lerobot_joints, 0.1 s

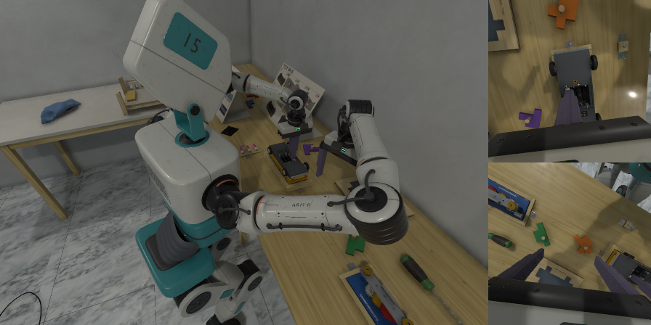R joints 142 57 -123 108 -62 94 -136, 399 -299 934, 0 0 -100, 0 100 0, 128. L joints 114 1 -110 72 -61 80 -45, 484 -32 843, 0 0 -100, -94 33 0, 0. Torso joints 200. Base. Camera -157 -571 1506, 44 62 -65, 79 -61 -5
{"right_j1.pos": 141.8, "right_j2.pos": 57.1, "right_j3.pos": -123.2, "right_j4.pos": 107.7, "right_j5.pos": -61.8, "right_j6.pos": 94.2, "right_j7.pos": -136.4, "right_grip.pos": 100, "left_j1.pos": 113.5, "left_j2.pos": 1.1, "left_j3.pos": -110.0, "left_j4.pos": 71.7, "left_j5.pos": -61.3, "left_j6.pos": 80.2, "left_j7.pos": -45.2, "left_grip.pos": 0, "t1.pos": 199.6, "forward.pos": 0.0, "left.pos": 0.0, "turn_left.pos": 0.0}

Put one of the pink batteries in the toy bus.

{"right_j1.pos": 141.8, "right_j2.pos": 57.1, "right_j3.pos": -123.2, "right_j4.pos": 107.6, "right_j5.pos": -61.7, "right_j6.pos": 94.2, "right_j7.pos": -136.4, "right_grip.pos": 100, "left_j1.pos": 113.4, "left_j2.pos": 1.0, "left_j3.pos": -110.1, "left_j4.pos": 71.6, "left_j5.pos": -61.4, "left_j6.pos": 80.2, "left_j7.pos": -45.2, "left_grip.pos": 0, "t1.pos": 199.4, "forward.pos": 0.1, "left.pos": 0.1, "turn_left.pos": 0.0}
